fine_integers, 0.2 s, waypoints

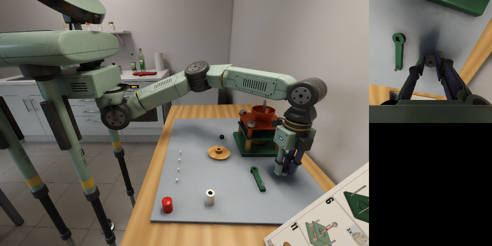R 824 -190 51, -1 0 -100, 97 25 -1, 26. Base. Camera 551 -617 429, -7 89 -45, 100 6 -4
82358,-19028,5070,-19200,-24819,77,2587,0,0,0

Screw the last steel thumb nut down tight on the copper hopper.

83027,-16729,9447,-18345,-25465,61,1806,8,4,4
